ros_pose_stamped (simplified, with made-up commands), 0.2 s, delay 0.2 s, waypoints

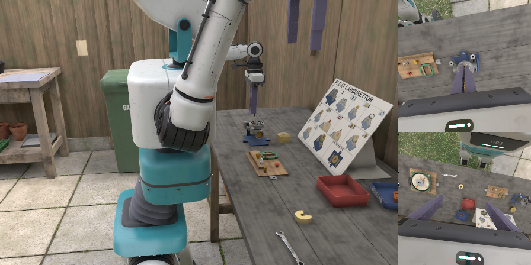R 360 -94 1342, 0 0 -100, 0 100 0, 128. L 412 478 993, 0 0 -100, 4 100 0, 4. Base. Camera -5 -925 1437, 12 93 -35, 99 -14 -2
right_pose: {position: {x: 0.3603, y: -0.0939, z: 1.3417}, orientation: {x: 0.001, y: 1.000, z: 0.001, w: 0.001}}
right_gripper: {position: 0.1280}
left_pose: {position: {x: 0.4118, y: 0.4783, z: 0.9930}, orientation: {x: -0.021, y: -1.000, z: -0.001, w: 0.001}}
left_gripper: {position: 0.0037}
base: {forward: 0.0000, left: 0.0000, turn_left: 0.000}

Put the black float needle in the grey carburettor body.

right_pose: {position: {x: 0.3603, y: -0.0938, z: 1.3421}, orientation: {x: 0.001, y: 1.000, z: 0.001, w: 0.001}}
left_pose: {position: {x: 0.4118, y: 0.4781, z: 0.9883}, orientation: {x: -0.015, y: -1.000, z: 0.002, w: 0.002}}
left_gripper: {position: 0.0054}
base: {forward: -0.0002, left: -0.0001, turn_left: 0.000}
